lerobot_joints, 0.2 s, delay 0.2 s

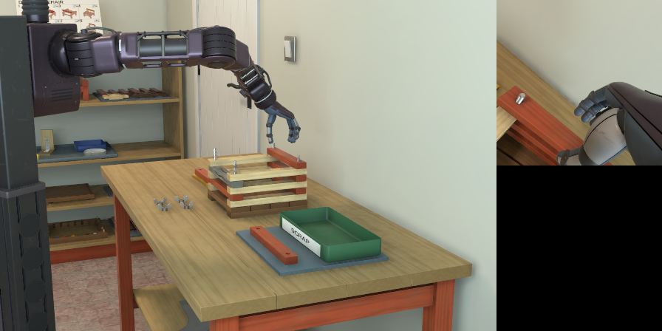R joints 100 60 -122 85 58 -52 78, 567 -394 182, 0 1 -100, 82 -57 -1, 47, tips 12 10 105, 18 69 105, 4 69 105, -11 69 102, -23 71 92. Torso joints 715. Base. Camera -1029 -1426 544, 79 57 -23, 58 -81 -1
{"j1.pos": 99.7, "j2.pos": 59.7, "j3.pos": -121.9, "j4.pos": 85.4, "j5.pos": 57.9, "j6.pos": -52.5, "j7.pos": 78.1, "grip.pos": 58, "thumb_x.pos": 12.3, "thumb_y.pos": 9.5, "thumb_z.pos": 104.6, "index_x.pos": 18.0, "index_y.pos": 69.1, "index_z.pos": 105.4, "middle_x.pos": 3.6, "middle_y.pos": 69.0, "middle_z.pos": 105.4, "ring_x.pos": -10.6, "ring_y.pos": 69.2, "ring_z.pos": 102.4, "little_x.pos": -23.5, "little_y.pos": 70.6, "little_z.pos": 91.9, "t1.pos": 714.6, "forward.pos": 0.0, "left.pos": 0.0, "turn_left.pos": 0.0}

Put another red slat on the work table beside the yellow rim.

{"j1.pos": 96.5, "j2.pos": 60.2, "j3.pos": -121.7, "j4.pos": 82.3, "j5.pos": 56.7, "j6.pos": -48.7, "j7.pos": 77.3, "grip.pos": 58, "thumb_x.pos": 12.4, "thumb_y.pos": 9.6, "thumb_z.pos": 104.7, "index_x.pos": 18.0, "index_y.pos": 69.9, "index_z.pos": 105.4, "middle_x.pos": 3.7, "middle_y.pos": 69.1, "middle_z.pos": 105.5, "ring_x.pos": -10.6, "ring_y.pos": 69.8, "ring_z.pos": 102.4, "little_x.pos": -23.9, "little_y.pos": 70.5, "little_z.pos": 91.9, "t1.pos": 714.6, "forward.pos": 0.0, "left.pos": 0.0, "turn_left.pos": 0.0}
